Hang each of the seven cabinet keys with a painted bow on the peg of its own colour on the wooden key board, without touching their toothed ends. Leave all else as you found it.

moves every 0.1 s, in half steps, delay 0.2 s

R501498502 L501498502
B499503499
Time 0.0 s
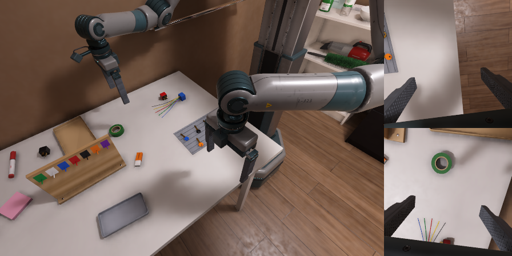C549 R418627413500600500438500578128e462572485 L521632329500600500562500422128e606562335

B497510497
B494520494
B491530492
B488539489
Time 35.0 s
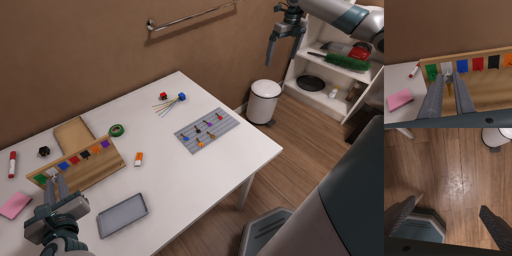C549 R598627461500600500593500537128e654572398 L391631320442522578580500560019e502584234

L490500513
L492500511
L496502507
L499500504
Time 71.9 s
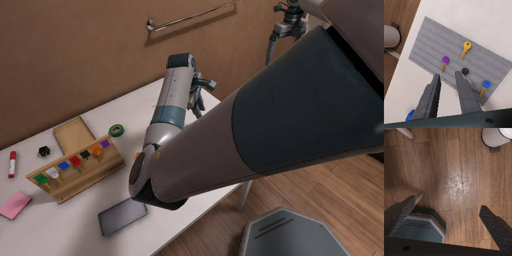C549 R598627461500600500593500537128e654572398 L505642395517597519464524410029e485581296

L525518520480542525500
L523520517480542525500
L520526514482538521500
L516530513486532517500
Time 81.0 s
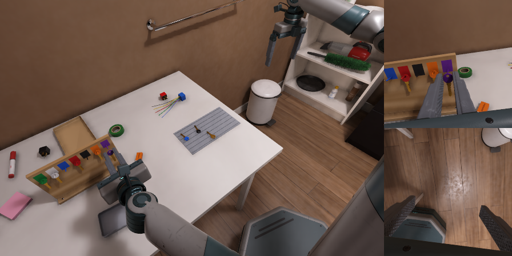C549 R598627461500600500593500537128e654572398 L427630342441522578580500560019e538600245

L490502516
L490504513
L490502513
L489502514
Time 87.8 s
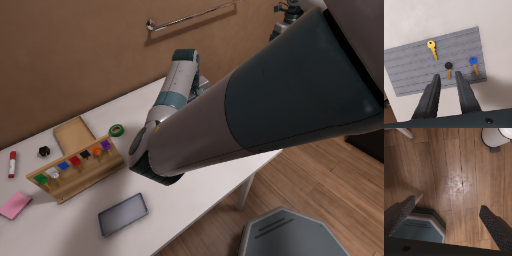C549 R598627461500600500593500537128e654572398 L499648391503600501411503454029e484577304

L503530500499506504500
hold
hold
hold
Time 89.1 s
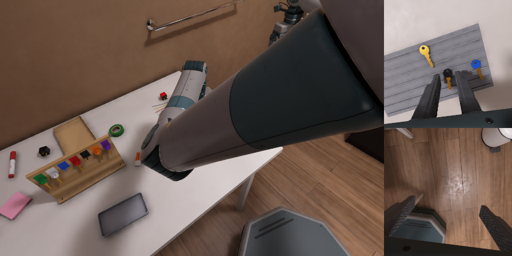C549 R598627461500600500593500537128e654572398 L499659389500600500411500455029e489580306

L501518499
hold
L501504499
hold
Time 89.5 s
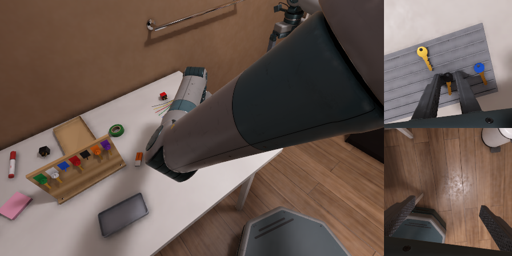C549 R598627461500600500593500537128e654572398 L500663389500600499411500454029e490581306

hold
L501500499500500500493
hold
L501500499500500500493
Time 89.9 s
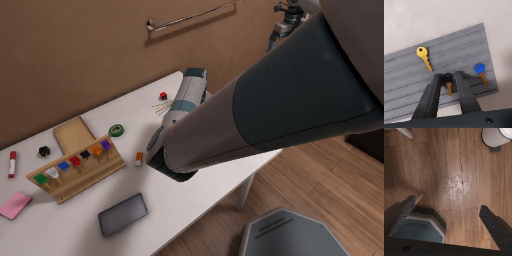C549 R598627461500600500593500537128e654572398 L500663389500600500411500454025e490581306

L501500499500500500493
hold
hold
L501500499500500500493
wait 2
L501486499
L501470499
L500442497501498499500
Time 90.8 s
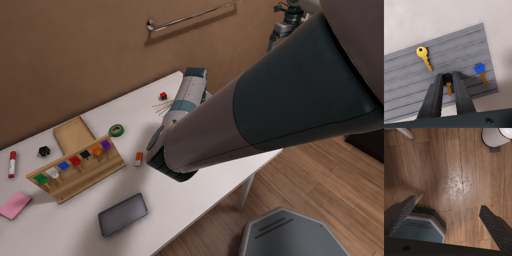C549 R598627461500600500593500537128e654572398 L500663389500600499411500454019e490581306

L500422494503492497500
L497422492506480489500
L494434489507468482500
L491450486510458476500
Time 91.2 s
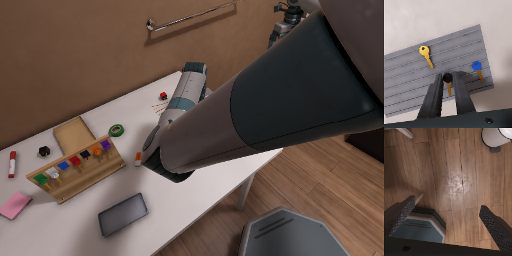C549 R598627461500600500593500537128e654572398 L499655389501600501412501452019e487579304

L491462486510454473500
L487468484511452475500
L486472483513452473500
L482474482513452473500
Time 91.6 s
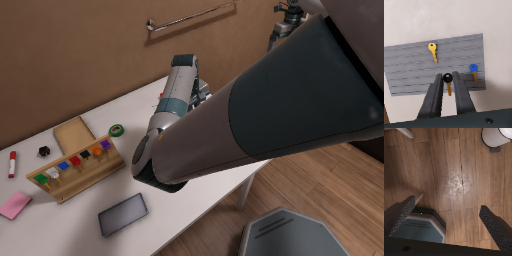C549 R598627461500600500593500537128e654572398 L498647387514599508428516432019e484580296

L479474479513450473500
L476476476513450473500
L473476473514450475500
L467476470514452475500
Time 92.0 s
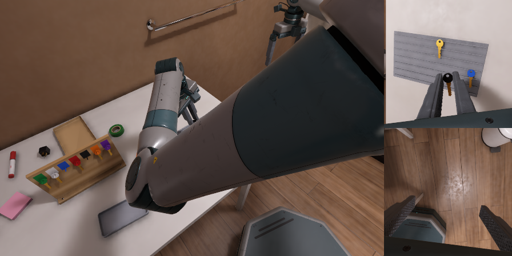C549 R598627461500600500593500537128e654572398 L495643385524595518449528419019e484581286

L463476466514452475500
L460476463516452476500
L455478460516452476500
L450478456516452476500
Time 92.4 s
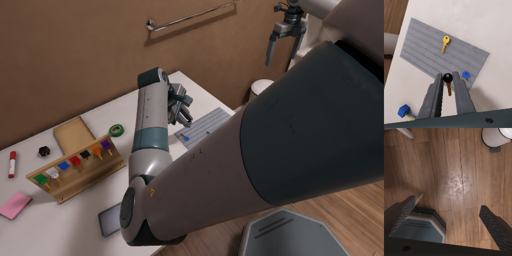C549 R598627461500600500593500537128e654572398 L490640380530590532477540411019e484582272

L448478453517452475500
L445478451517452475500
L442480448518450476500
L439480445518450476500
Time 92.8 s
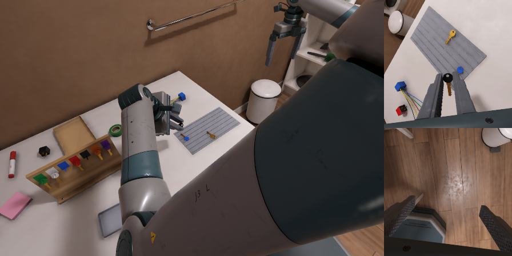C549 R598627461500600500593500537128e654572398 L481637374532582548507549413019e487583258

L436480442518452476500
L433482439518452476500
L431482436518452476500
L428484436518452476500
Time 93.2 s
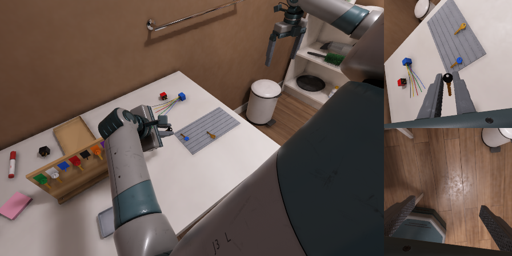C549 R598627461500600500593500537128e654572398 L471634365528572563536553424019e493583246

L428484436520452477500
L428486436520452477500
L429486435521452476500
L429488435523452477500
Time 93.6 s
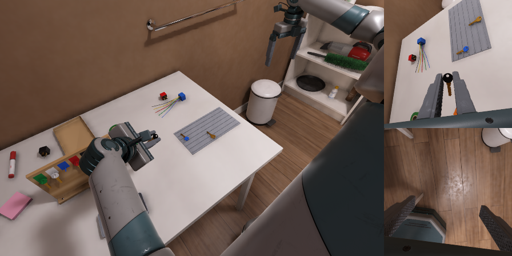C549 R598627461500600500593500537128e654572398 L459631356518562576561553442019e501585237

L431488436523452477500
L431490439523452477500
L432490441523452477500
L435492444523452477500
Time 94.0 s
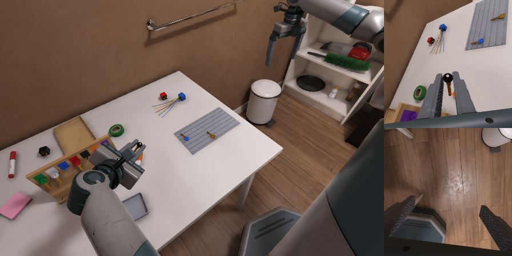C549 R598627461500600500593500537128e654572398 L448630346505551586580549466019e510587232

L436492448523452477500
L439494451523454477500
L443494455524454476500
L448494459525454477500
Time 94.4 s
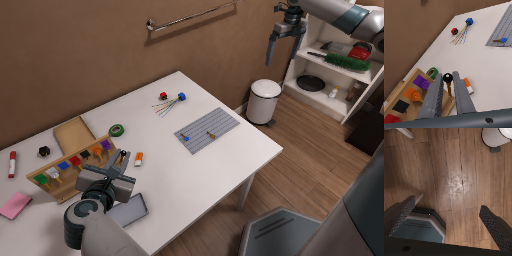C549 R598627461500600500593500537128e654572398 L437629338488541591592540494019e518591232

L449496463525454477500
L453498468525454477500
L455498472525452477500
L456498476525452477500
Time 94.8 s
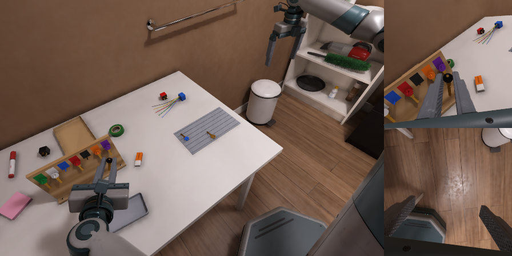C549 R598627461500600500593500537128e654572398 L428628331470531590594526522019e525594236

L458500480525454477500
L459502490524458479500
L460504500520466483500
L463506511513476487500
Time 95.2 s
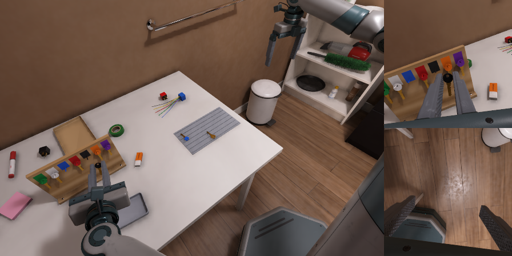C549 R598627461500600500593500537128e654572398 L420629328450524583586507550019e532598241

L469506520507486493500
L480506517
hold
hold
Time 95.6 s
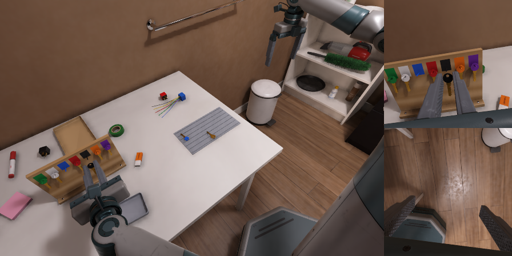C549 R598627461500600500593500537128e654572398 L415630330443522579581500559019e531600247

hold
L503496500
hold
L501498501
L497500506
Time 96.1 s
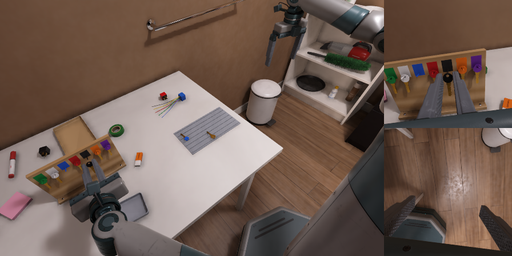C549 R598627461500600500593500537128e654572398 L414630331442523578580500559019e531600247

L493500510501500501500
L490500516
L489502517
L490502516
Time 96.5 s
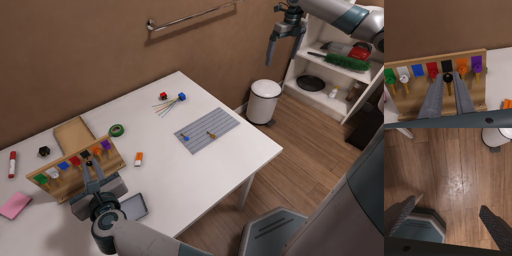C549 R598627461500600500593500537128e654572398 L413630332442522579581499559019e530600249

L490502513
L490502513
L489502514
L490502516
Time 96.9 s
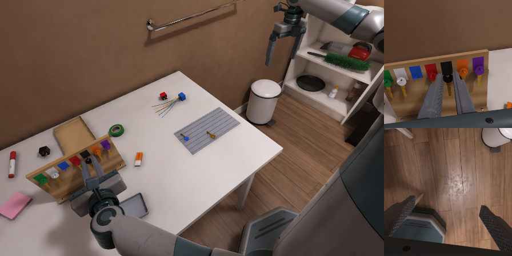C549 R598627461500600500593500537128e654572398 L411631335442522579581500559019e528600252

L492502514
L494502511
L496502507
hold
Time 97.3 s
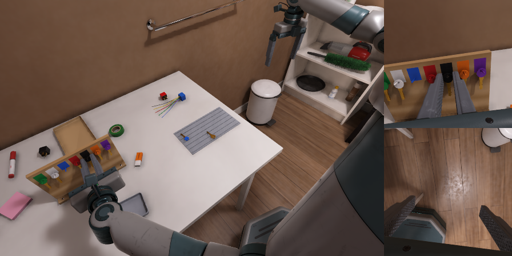C549 R598627461500600500593500537128e654572398 L409632338442522579581500559019e526600254

hold
hold
L501496499499500501510
L501496499499500501504
hold
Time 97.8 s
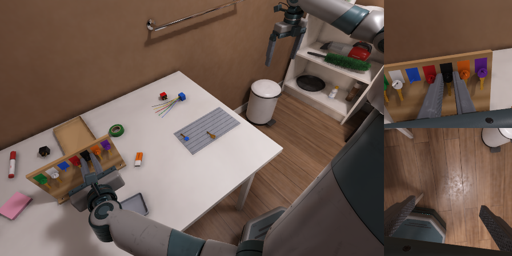C549 R598627461500600500593500537128e654572398 L409632338442522579581500559019e525600255

hold
hold
hold
hold
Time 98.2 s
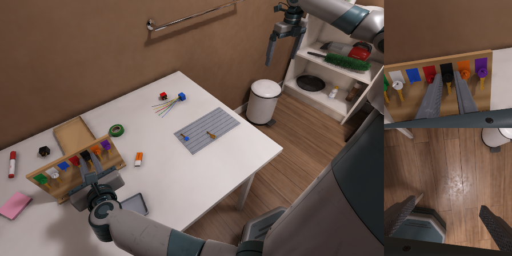C549 R598627461500600500593500537128e654572398 L409632338442522578581500559023e525600255

L508496492
L516492482
L530488467
L541484456499504501506
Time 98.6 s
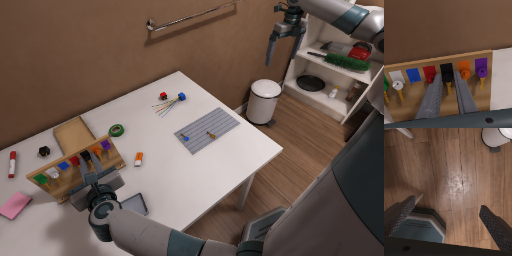C549 R598627461500600500593500537128e654572398 L409632338442522578581500559023e526600254

L549484456494514508500
L551486469487526516500
L549490484483536520500
L544494499480540523500
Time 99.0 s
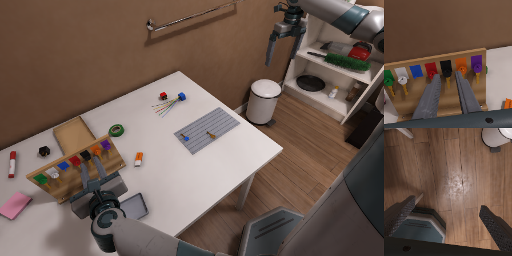C549 R598627461500600500593500537128e654572398 L415631331445523580583503556029e531599246

L540496506479542524500
L541500510480542525500
L542500514479544527500
L545502520479544524500
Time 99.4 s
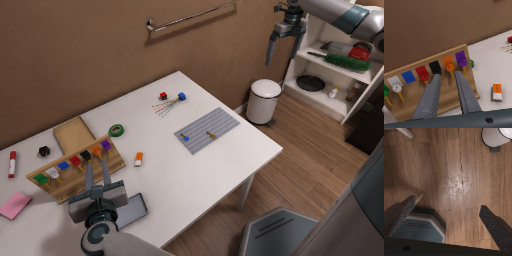C549 R598627461500600500593500537128e654572398 L422630331461526588592521534029e526597241

L545502523477542525500
L548504525479542524500
L551504528479542524500
L552504532477542525500
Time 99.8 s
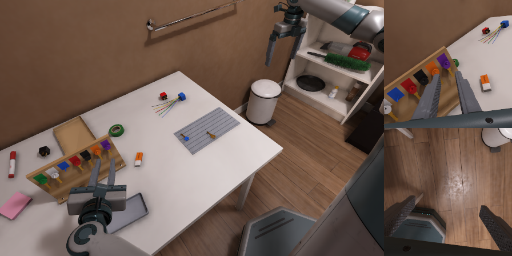C549 R598627461500600500593500537128e654572398 L428631334476531592593535512029e520594238

L555504535477542525500
L557504540477542525500
L558506541477542525500
L559506542477542525500
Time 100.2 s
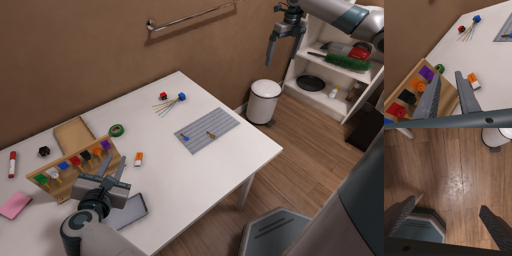C549 R598627461500600500593500537128e654572398 L436632339492540591587548486029e514591236

L561508547479542524500
L562508548479542524500
L564508549477542525500
L564506549477542525500
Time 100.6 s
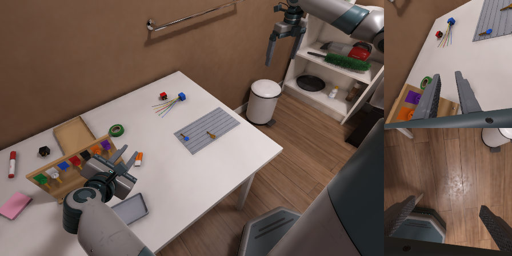C549 R598627461500600500593500537128e654572398 L447633347508552585571557459029e507588236

L562506551477542525500
L562508551477542525500
L561508549477542525500
L561508549479542524500
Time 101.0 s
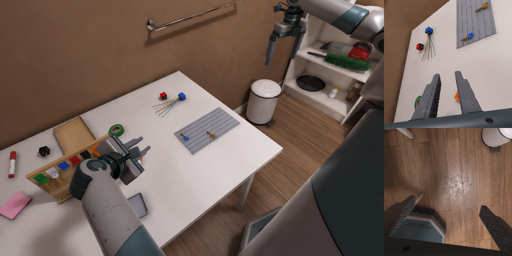C549 R598627461500600500593500537128e654572398 L456635356518564575551559438029e499585240

L559508548479542524500
L558508547479542524500
L554508545477542525500
L552508544479542527500
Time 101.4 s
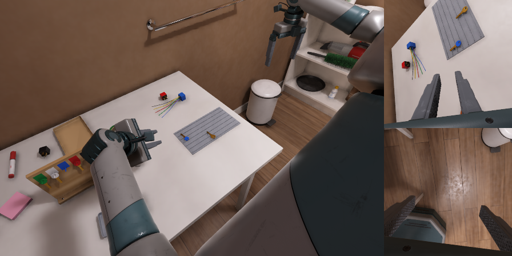C549 R598627461500600500593500537128e654572398 L466637363524575562527556422029e492583247

L550508541479542527500
L547508538477542525500
L544508535479542524500
L540508534479542524500
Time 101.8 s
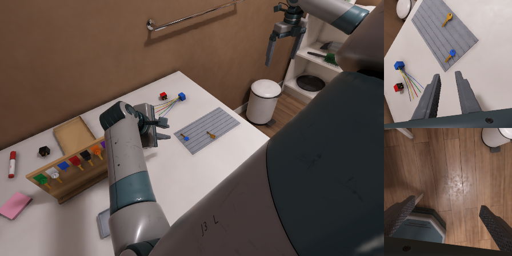C549 R598627461500600500593500537128e654572398 L473639370525583549503550413029e485581258

L537510531479542524500
L534510528477542525500
L530510524477542525500
L527510521477542525500
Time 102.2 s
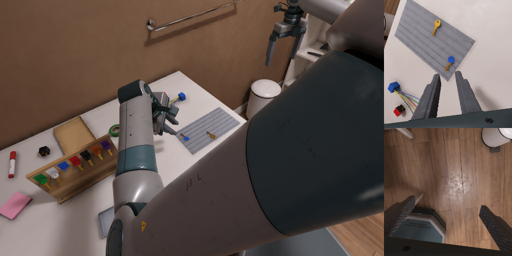C549 R598627461500600500593500537128e654572398 L479640375523592533477538411029e482580271

L523512517479540524500
L520512514479542524500
L516514513479542524500
L514516511479542524500
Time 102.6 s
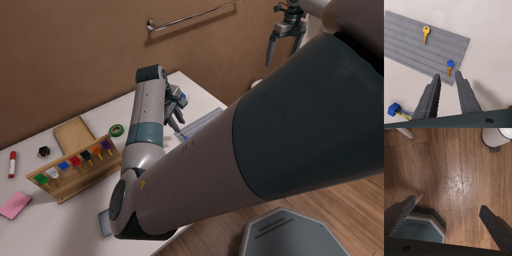C549 R598627461500600500593500537128e654572398 L483643378515597517452523415029e480578283

L513522510480538523500
L510530507483532520500
L507536504489522514500
L504538501
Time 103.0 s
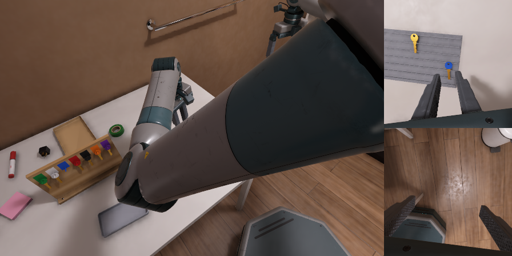C549 R598627461500600500593500537128e654572398 L485646380505600504433506426029e481578293

L503528500
L503514500499502501500
L503504500
hold
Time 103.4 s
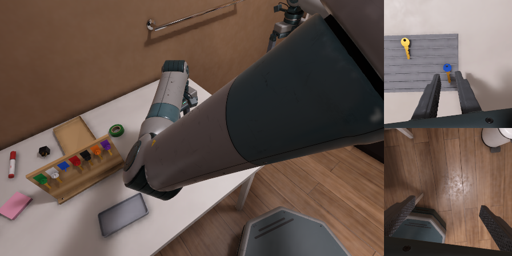C549 R598627461500600500593500537128e654572398 L485652381501600500427500431029e483578296

hold
hold
L504510496500498500500
L507524493501496501500
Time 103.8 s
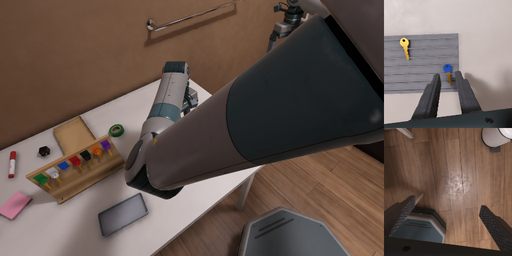C549 R598627461500600500593500537128e654572398 L486652381500600499427500432029e483578296

L510538490501494501500
L508546492
L506544492
L504538496
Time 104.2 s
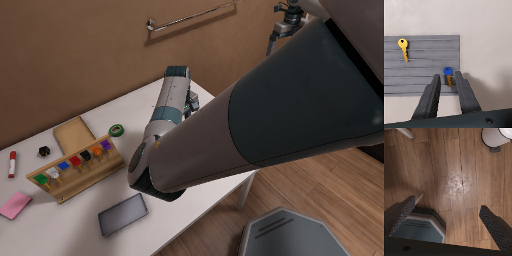C549 R598627461500600500593500537128e654572398 L486657380500600500429500430029e485580295

L503526497
L501518499
hold
L501504499
